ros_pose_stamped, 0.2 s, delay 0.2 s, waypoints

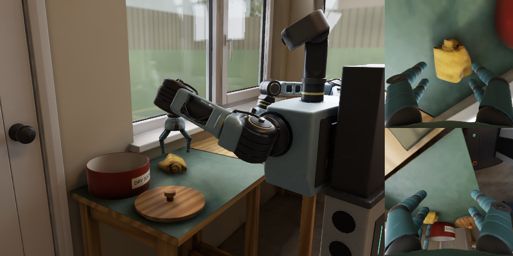R 365 -136 121, 10 36 -93, -96 29 1, 80, tips 18 -48 131, 19 48 131, -19 48 131, -19 -48 131. L 568 95 89, 0 0 -100, 56 83 0, 81, tips 18 49 131, 19 -48 131, -19 -49 131, -19 49 131. Base. Camera -380 834 466, 73 -64 -24, -66 -75 -1
right_pose: {position: {x: 0.3650, y: -0.1360, z: 0.1213}, orientation: {x: -0.586, y: 0.788, z: 0.116, w: 0.149}}
right_gripper: {position: 0.0804}
right_thumb: {thumb_x: 0.0185, thumb_y: -0.0483, thumb_z: 0.1314}
right_index: {index_x: 0.0186, index_y: 0.0483, index_z: 0.1311}
right_middle: {middle_x: -0.0186, middle_y: 0.0483, middle_z: 0.1312}
right_ring: {ring_x: -0.0186, ring_y: -0.0482, ring_z: 0.1313}
left_pose: {position: {x: 0.5677, y: 0.0950, z: 0.0893}, orientation: {x: -0.292, y: -0.957, z: 0.001, w: 0.002}}
left_gripper: {position: 0.0811}
left_thumb: {thumb_x: 0.0183, thumb_y: 0.0488, thumb_z: 0.1315}
left_index: {index_x: 0.0186, index_y: -0.0485, index_z: 0.1312}
left_middle: {middle_x: -0.0186, middle_y: -0.0488, middle_z: 0.1313}
left_ring: {ring_x: -0.0186, ring_y: 0.0489, ring_z: 0.1315}
base: {forward: 0.0000, left: 0.0000, turn_left: 0.000}

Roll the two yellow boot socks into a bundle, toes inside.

right_pose: {position: {x: 0.3648, y: -0.1356, z: 0.1206}, orientation: {x: -0.588, y: 0.788, z: 0.115, w: 0.143}}
right_gripper: {position: 0.0808}
right_thumb: {thumb_x: 0.0185, thumb_y: -0.0488, thumb_z: 0.1313}
right_index: {index_x: 0.0186, index_y: 0.0485, index_z: 0.1311}
right_middle: {middle_x: -0.0186, middle_y: 0.0485, middle_z: 0.1311}
right_ring: {ring_x: -0.0186, ring_y: -0.0485, ring_z: 0.1312}
left_pose: {position: {x: 0.5689, y: 0.0979, z: 0.0783}, orientation: {x: -0.279, y: -0.960, z: 0.001, w: 0.003}}
left_gripper: {position: 0.0946}
left_thumb: {thumb_x: 0.0183, thumb_y: 0.0563, thumb_z: 0.1315}
left_index: {index_x: 0.0186, index_y: -0.0561, index_z: 0.1312}
left_middle: {middle_x: -0.0186, middle_y: -0.0571, middle_z: 0.1314}
left_ring: {ring_x: -0.0186, ring_y: 0.0561, ring_z: 0.1315}
base: {forward: -0.0005, left: 0.0000, turn_left: 0.000}
